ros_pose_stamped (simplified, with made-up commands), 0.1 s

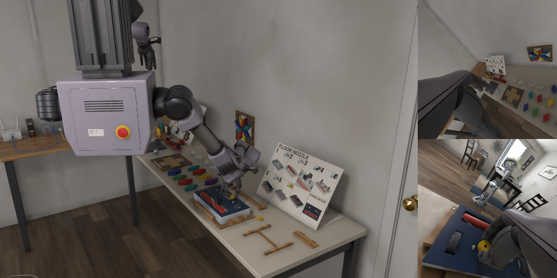R 387 -424 87, 0 2 -100, -28 96 2, 20, tips 15 27 124, 22 62 125, 5 62 125, -12 43 57, -28 40 52. L 643 -31 668, 0 0 -100, -100 0 0, 96, tips 15 12 123, 26 -105 124, 5 -106 125, -16 -106 122, -40 -102 103. Base. Camera -1198 -352 967, 94 2 -35, 1 -100 -2
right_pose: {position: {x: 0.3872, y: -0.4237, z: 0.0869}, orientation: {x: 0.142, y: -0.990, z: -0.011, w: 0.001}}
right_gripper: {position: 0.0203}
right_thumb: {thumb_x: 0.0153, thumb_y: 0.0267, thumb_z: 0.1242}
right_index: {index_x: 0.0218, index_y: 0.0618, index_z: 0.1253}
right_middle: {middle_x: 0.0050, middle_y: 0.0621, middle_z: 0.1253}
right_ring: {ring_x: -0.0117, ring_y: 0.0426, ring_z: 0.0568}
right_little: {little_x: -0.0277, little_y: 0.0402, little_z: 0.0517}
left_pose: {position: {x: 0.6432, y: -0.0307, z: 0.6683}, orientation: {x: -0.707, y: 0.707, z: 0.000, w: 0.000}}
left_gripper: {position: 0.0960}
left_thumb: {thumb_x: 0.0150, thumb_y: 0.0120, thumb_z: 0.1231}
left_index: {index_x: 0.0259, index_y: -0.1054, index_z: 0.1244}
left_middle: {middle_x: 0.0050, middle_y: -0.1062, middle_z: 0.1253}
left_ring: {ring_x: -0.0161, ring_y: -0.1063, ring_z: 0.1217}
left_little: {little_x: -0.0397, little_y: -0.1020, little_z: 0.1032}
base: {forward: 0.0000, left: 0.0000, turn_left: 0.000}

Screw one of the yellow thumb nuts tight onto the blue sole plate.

right_pose: {position: {x: 0.3768, y: -0.4271, z: 0.0790}, orientation: {x: 0.141, y: -0.990, z: -0.009, w: 0.001}}
right_gripper: {position: 0.0055}
right_thumb: {thumb_x: 0.0163, thumb_y: 0.0391, thumb_z: 0.1214}
right_index: {index_x: 0.0218, index_y: 0.0553, index_z: 0.1234}
right_middle: {middle_x: 0.0050, middle_y: 0.0553, middle_z: 0.1226}
right_ring: {ring_x: -0.0116, ring_y: 0.0426, ring_z: 0.0566}
right_little: {little_x: -0.0275, little_y: 0.0403, little_z: 0.0512}
left_pose: {position: {x: 0.6431, y: -0.0306, z: 0.6679}, orientation: {x: -0.707, y: 0.707, z: 0.000, w: 0.000}}
base: {forward: -0.0003, left: 0.0000, turn_left: 0.000}
